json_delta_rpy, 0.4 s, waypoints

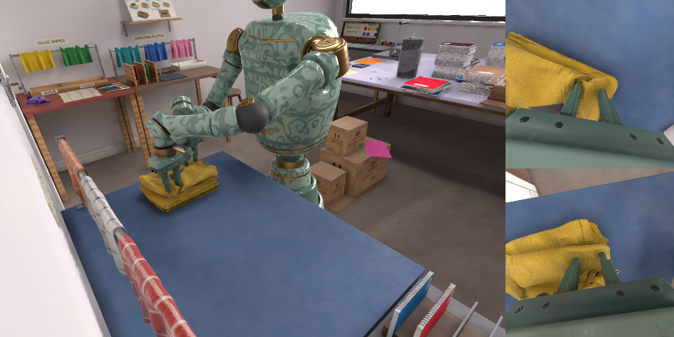R 419 -103 831, 0 0 -100, -99 -15 0, 34. L 544 33 838, 1 0 -100, 95 33 1, 31. Base. Camera 784 888 1376, -48 -73 -50, -82 57 -4

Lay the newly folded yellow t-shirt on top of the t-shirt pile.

{"right": {"position": {"x": 0.4, "y": 0.0, "z": -8.5}, "rotation": {"roll": 0.0, "pitch": -0.5, "yaw": 0.0}, "grip": 0.28}, "left": {"position": {"x": 1.4, "y": 0.1, "z": -5.6}, "rotation": {"roll": -0.6, "pitch": 0.1, "yaw": 0.0}, "grip": 0.27}, "base": {"forward": 0.3, "left": 0.1, "turn_left": 0.0}}
